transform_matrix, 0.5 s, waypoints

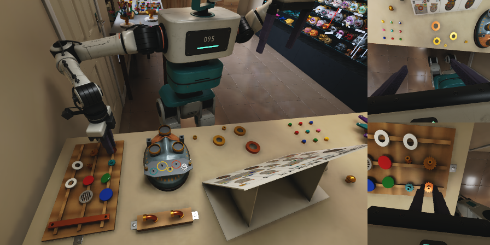R 297 -475 40, 0 0 -100, -95 30 0, 23. L 332 170 379, 0 0 -100, 0 -100 0, 128. Base. Camera 791 -383 610, -65 29 -70, 38 93 4
right matrix: -0.305 -0.952 -0.002 0.297 -0.952 0.305 -0.003 -0.475 0.003 0.001 -1.000 0.040; gripper: 0.023
left matrix: 1.000 0.001 0.000 0.332 0.001 -1.000 -0.001 0.170 0.000 0.001 -1.000 0.379; gripper: 0.128
base: 0.000 0.000 0.000

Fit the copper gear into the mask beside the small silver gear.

right matrix: -0.305 -0.952 0.000 0.297 -0.952 0.305 -0.003 -0.476 0.003 0.000 -1.000 0.036; gripper: 0.009
